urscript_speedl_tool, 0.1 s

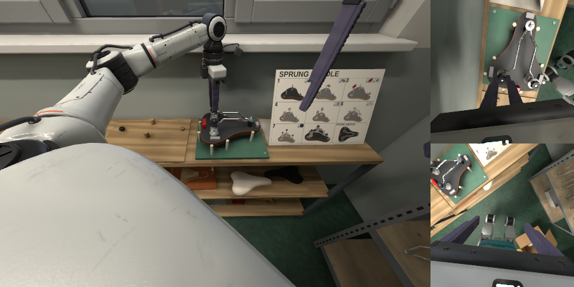R 194 115 152, 0 100 0, 75 0 -67, 128. L -6 329 531, 0 100 0, 32 0 -95, 22. Base. Camera 468, 0 73 69, 100 0 0

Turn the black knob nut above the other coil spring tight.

speedl(in_tool([0.000, 0.000, 0.000, 0.00, 0.00, 0.00]), a=5) # right
rq_move(0) # right
speedl(in_tool([0.000, 0.000, 0.000, 0.04, -0.03, 1.15]), a=5) # left
rq_move(255) # left
set_base([0.000, 0.000, 0.00])
